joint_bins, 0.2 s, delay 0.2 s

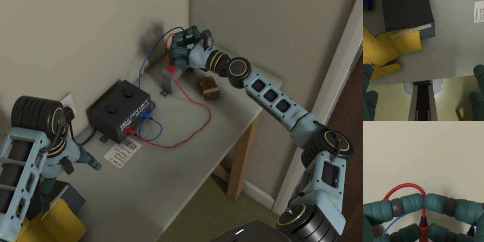R joints 31 64 -24 76 134 -13 22, 682 -485 202, 99 16 -3, 16 -99 0, 0, tips 19 -6 109, 19 7 109, -19 11 109, -19 -11 108. L joints 121 6 -101 64 -60 97 -33, 498 -1 269, 0 0 -100, 0 -100 0, 112, tips 19 66 131, 19 -66 131, -19 -66 131, -19 66 131. Torso joints 653. Base. Camera 26 138 1093, 41 -41 -82, -71 -70 0

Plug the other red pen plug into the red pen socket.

128 128 128 128 128 128 128 0 128 129 128 128 127 128 128 127 128 128 129 128 128 128 128 128 128 128 128 255 128 128 128 128 128 128 128 128 128 128 128 128 128 128 128 128
